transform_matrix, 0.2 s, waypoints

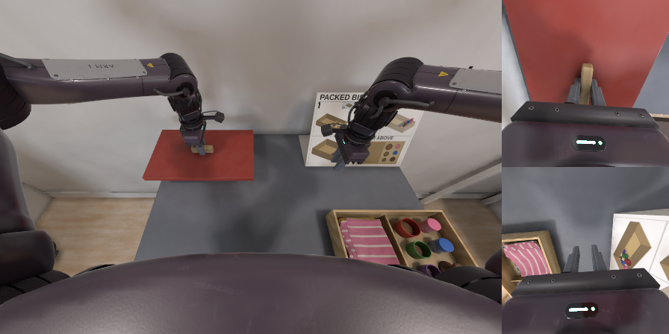R 450 -288 162, 0 0 -100, 100 0 0, 22. L 532 181 138, 0 0 -100, -100 0 0, 18. Base. Head 0 56. Camera 128 -1 624, 55 0 -83, 0 -100 0
right matrix: -0.001 1.000 -0.001 0.450 1.000 0.001 0.001 -0.288 0.001 -0.001 -1.000 0.162; gripper: 0.022
left matrix: -0.001 -1.000 0.001 0.532 -1.000 0.001 0.001 0.181 -0.001 -0.001 -1.000 0.138; gripper: 0.018
base: 0.000 0.000 0.000
head: 0.001 0.978

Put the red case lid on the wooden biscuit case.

right matrix: -0.001 1.000 -0.001 0.450 1.000 0.001 0.000 -0.288 0.000 -0.001 -1.000 0.162
left matrix: 0.000 -1.000 0.002 0.531 -1.000 0.000 0.000 0.181 0.000 -0.002 -1.000 0.148; gripper: 0.000
